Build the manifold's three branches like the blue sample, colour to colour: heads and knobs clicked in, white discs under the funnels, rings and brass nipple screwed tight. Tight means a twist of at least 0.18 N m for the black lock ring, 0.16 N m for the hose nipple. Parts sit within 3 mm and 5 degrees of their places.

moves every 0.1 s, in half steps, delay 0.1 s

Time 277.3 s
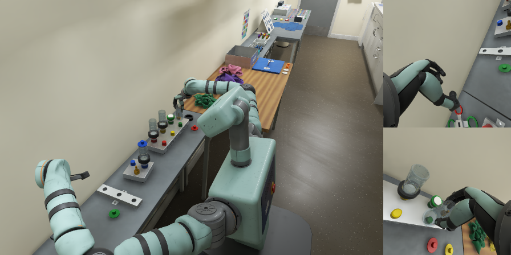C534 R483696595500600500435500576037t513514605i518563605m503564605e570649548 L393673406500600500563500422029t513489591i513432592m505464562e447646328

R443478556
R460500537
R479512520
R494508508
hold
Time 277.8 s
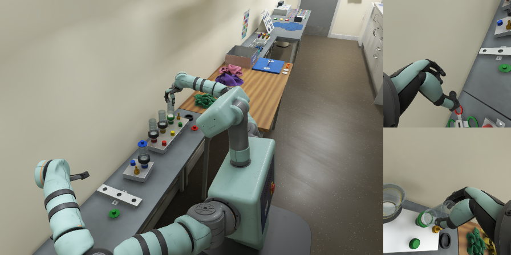C534 R472695606500600500435500576037t513514605i518563605m503564605e551654549 L393673406500600500563500422029t513489591i513432592m505464562e448646328

hold
R501498497
hold
hold
hold
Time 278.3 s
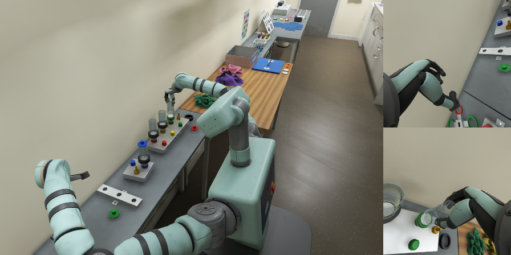C534 R472695606500600501435499576037t513514605i518563605m503564605e551654549 L393673406500600500563500422029t513489591i513432592m505464562e448646328

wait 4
R503494497
hold
hold
hold
R501512497
R501526496
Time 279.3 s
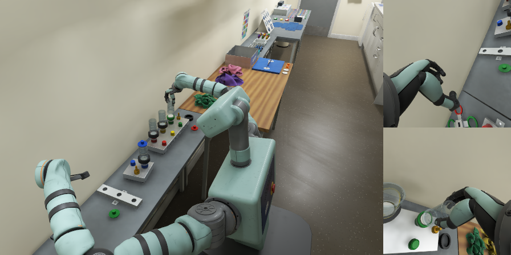C534 R472695606500600501435499576037t513514605i518563605m503564605e551654549 L393673406500600500563500422029t513489591i513432592m505464562e448646328

R501528496
R501524497
R502512499
hold
R503498497t500511498
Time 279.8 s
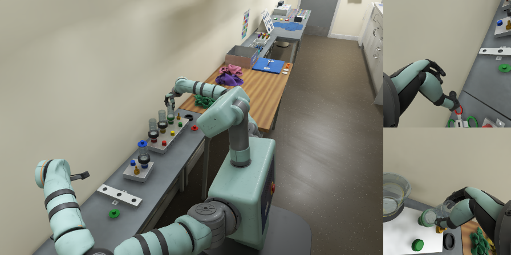C534 R472702606500600501435499576037t513514605i518563605m503564605e551657550 L393673406500600500563500422029t513489591i513432592m505464562e448646328

hold
hold
R502496499t500508499i499495500m501496500
Rt500503500i500498500m500499500
Rt500499500i500501500m500501500
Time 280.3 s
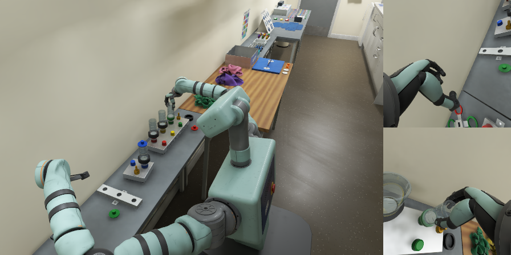C534 R472702606500600501435499576037t513514604i518563605m503564605e551657550 L393673406500600500563500422029t513489591i513432592m505464562e448646328

Rt500499500
Rt500498500i500502500m500502500
Rt500498500i500502500m500502500
Rt500494500i500506500m500505500
Rm500505500
hold
Ri500502500
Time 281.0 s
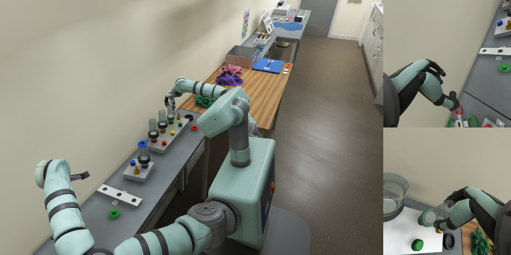C534 R472702606500600501435499576048t513508605i518570605m503570606e551657550 L393673406500600500563500422029t513489591i513432592m505464562e448646328

R501492497
R501470497
R504450499t500498500i500503500m500503500
R513450508498506505500t500492500i500508500m500509500
R524462519497512510500t500490500i500511500m500511500
